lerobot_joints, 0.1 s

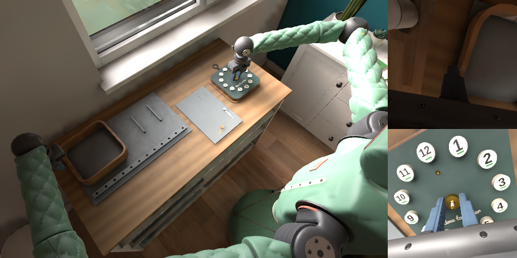R joints 92 61 -98 114 -92 84 69, 699 -321 41, 0 0 -100, -28 -96 0, 24. L joints 100 57 -105 71 -83 85 11, 894 603 92, 0 0 -100, -3 -100 0, 0. Torso joints 527. Base. Camera 302 452 968, 32 -36 -88, -73 -69 1
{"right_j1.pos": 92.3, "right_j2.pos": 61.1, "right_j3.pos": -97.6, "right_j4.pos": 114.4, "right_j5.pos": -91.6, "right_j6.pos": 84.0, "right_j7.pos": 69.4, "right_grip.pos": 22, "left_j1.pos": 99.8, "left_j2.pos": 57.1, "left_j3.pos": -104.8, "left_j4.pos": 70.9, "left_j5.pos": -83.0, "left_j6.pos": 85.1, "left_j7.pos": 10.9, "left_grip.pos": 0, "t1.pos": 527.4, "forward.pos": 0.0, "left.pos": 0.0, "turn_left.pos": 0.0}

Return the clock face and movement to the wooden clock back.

{"right_j1.pos": 93.1, "right_j2.pos": 61.0, "right_j3.pos": -98.5, "right_j4.pos": 114.3, "right_j5.pos": -91.0, "right_j6.pos": 83.8, "right_j7.pos": 76.8, "right_grip.pos": 0, "left_j1.pos": 99.9, "left_j2.pos": 57.1, "left_j3.pos": -104.8, "left_j4.pos": 70.9, "left_j5.pos": -82.9, "left_j6.pos": 85.3, "left_j7.pos": 10.9, "left_grip.pos": 0, "t1.pos": 525.3, "forward.pos": 0.0, "left.pos": 0.0, "turn_left.pos": 0.0}
